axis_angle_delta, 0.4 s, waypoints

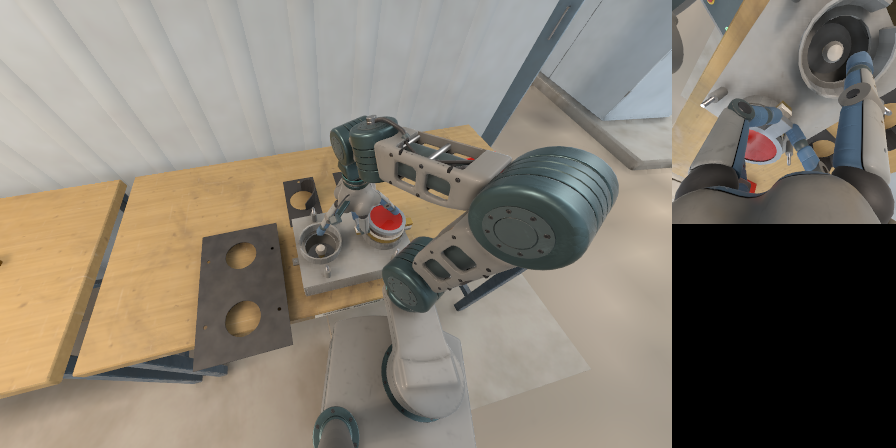R 392 162 154, 4 -10 -99, 93 37 0, 15, tips 0 -16 155, 105 0 153, 0 17 156, -105 0 153. Base. Head 7 55. Camera 11 173 685, 56 7 -82, 13 -99 0

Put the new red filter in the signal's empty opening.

position: -0.1 0.0 2.2; rotation: -0.83 0.25 -0.50 0.2; gripper: 0.0; thumb: 0.0 3.1 -2.2; index: -0.5 0.0 0.3; middle: 0.0 -4.6 -4.1; ring: 0.1 0.0 0.0
base: 0.0 0.0 0.0
head: -0.1 -0.1
